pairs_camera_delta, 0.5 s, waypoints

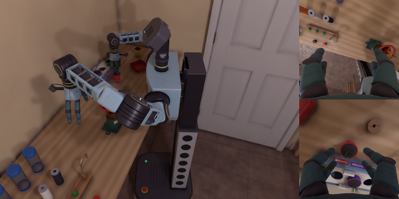R -233 -217 1631, -1 74 67, -2 67 -74, 65, tips 19 -40 131, 19 41 131, -19 41 131, -19 -40 131. L -300 41 988, 0 74 67, 3 -67 74, 112, tips 19 66 131, 19 -66 131, -19 -66 131, -19 66 131. Base. Camera 1890, 1 -74 -67

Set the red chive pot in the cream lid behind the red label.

R: position x=+1 y=+27 z=+25 rotation rx=+0.0 ry=+0.1 rz=-0.2 grip=-10 thumb thumb_x=+0 thumb_y=+5 thumb_z=+0 index index_x=+0 index_y=-5 index_z=+0 middle middle_x=+0 middle_y=-5 middle_z=+0 ring ring_x=+0 ring_y=+6 ring_z=+0 | L: position x=+0 y=+0 z=+0
